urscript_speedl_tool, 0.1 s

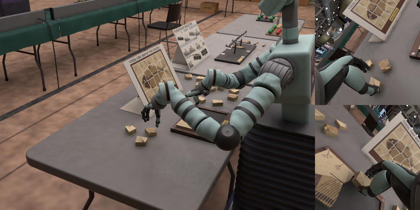R 177 706 1426, 0 100 -1, -87 1 49, 27, tips 13 20 104, 18 59 105, 3 60 105. L -10 669 1215, -1 100 1, 68 1 -74, 51, tips 13 -7 105, 18 -71 106, 3 -70 105. Base. Camera 771, 1 44 90, 100 -2 0

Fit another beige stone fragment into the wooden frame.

speedl(in_tool([0.000, 0.000, 0.000, 0.00, 0.00, 0.00]), a=5) # right
rq_move(216) # right
set_thumb([0.000, 0.000, 0.000]) # right
set_index([0.000, 0.000, 0.000]) # right
set_middle([0.000, 0.000, 0.000]) # right
speedl(in_tool([0.000, 0.000, 0.000, 0.00, 0.00, 0.00]), a=5) # left
rq_move(92) # left
set_thumb([0.000, 0.000, 0.000]) # left
set_index([0.000, 0.000, 0.000]) # left
set_middle([0.000, 0.000, 0.000]) # left
set_base([0.000, 0.000, 0.00])
